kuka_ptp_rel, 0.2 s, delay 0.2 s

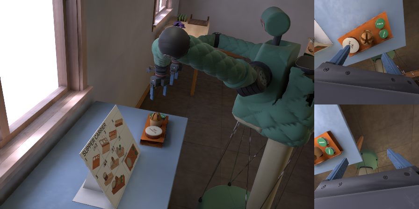R joints 86 28 -88 117 -94 91 -108, 618 39 222, 0 1 -100, 30 -96 -1, 110. L joints -33 122 23 135 100 -62 45, 538 339 242, 0 0 -100, -22 -97 0, 89. Torso joints 704. Base. Camera -243 1596 972, 47 -75 -47, -82 -57 10

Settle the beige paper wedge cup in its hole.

END
